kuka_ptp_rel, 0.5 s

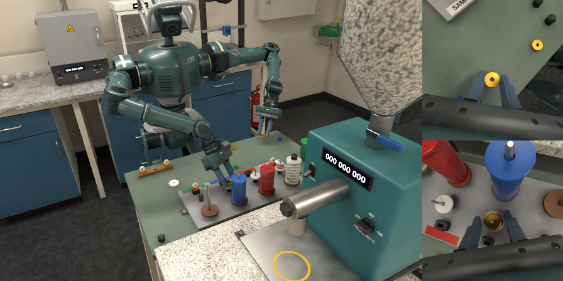R joints 94 16 -114 86 -109 46 52, 566 7 57, 43 25 -87, 51 -86 1, 42. L joints 95 101 -118 131 -91 47 -32, 320 311 51, 28 -42 -87, -83 -55 0, 28. Torso joints 410. Base. Camera 1327 -368 709, -80 33 -50, 41 91 -5

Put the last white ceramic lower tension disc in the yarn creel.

R: PTP_REL {A1 6.79, A2 10.06, A3 -0.60, A4 15.26, A5 -0.61, A6 2.78, A7 3.68}
L: PTP_REL {A1 6.95, A2 -24.48, A3 0.84, A4 -4.85, A5 -9.08, A6 -0.33, A7 36.96}
L: GRIP(0.0)
SET_torso({t1 -1.2})
